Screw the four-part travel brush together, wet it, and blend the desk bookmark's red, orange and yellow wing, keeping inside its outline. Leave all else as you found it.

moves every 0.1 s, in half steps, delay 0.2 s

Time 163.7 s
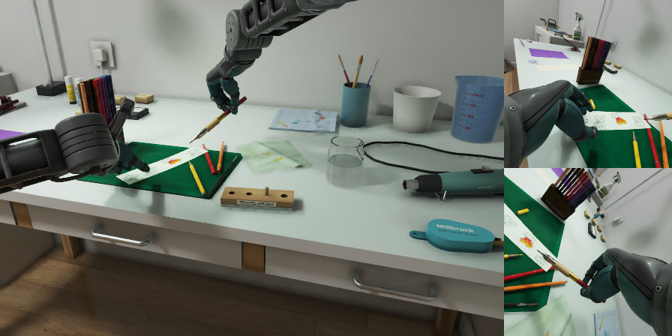C525 R493568471522594525432496573004t517538624i521558623m504556621r490540566e529492363 L442582429546563563581500442032t515476624i524430625m506427627r490460567e360558343

R589520469487550524500e540498468 L486458480531500477500m500502499
R589518469487552524500e536496468 L486456480531500477500
R590520471487552524500e532500470 L484460481530500479500
R589520469489552523500e530502470 L488462484526500481500
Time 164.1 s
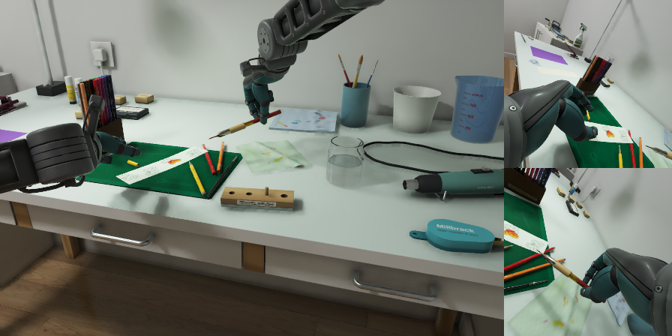C525 R511572464512599511462494592004t517538624i521558623m504556621r490540566e537491357 L439572426553541574582500442030t515476624i524430625m506430625r490460567e352558339

R589524472490550522500e527508472 L493478490516500488500
R580528474490546520500e520512476
R560542481492532515500e505520491 L500500500502500499500
R533554489495518509500
